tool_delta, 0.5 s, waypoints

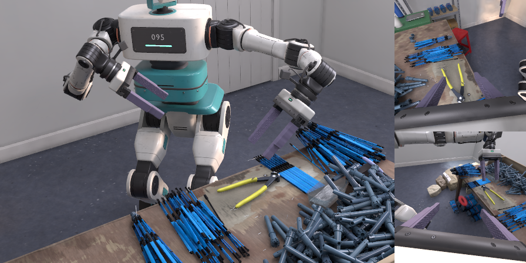R -148 641 1435, 77 64 -2, -3 1 -100, 128. L 137 702 1247, -66 71 -23, -32 1 95, 87. Camera 816, -3 46 89, 100 6 0

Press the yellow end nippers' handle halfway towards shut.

R500500500 L505500481499500499541
